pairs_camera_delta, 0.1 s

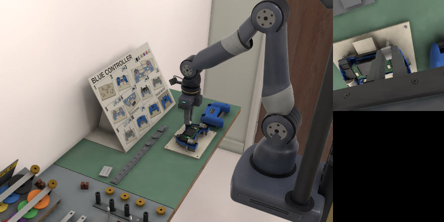R 83 35 1510, -4 86 51, 42 -45 79, 14. Base. Camera 858, 4 -86 -51

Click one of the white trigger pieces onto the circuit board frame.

position x=+1 y=-1 z=+0 rotation rx=-0.2 ry=+0.2 rz=-0.4 grip=+15 | base forward=+0 left=+0 turn_left=+0.0
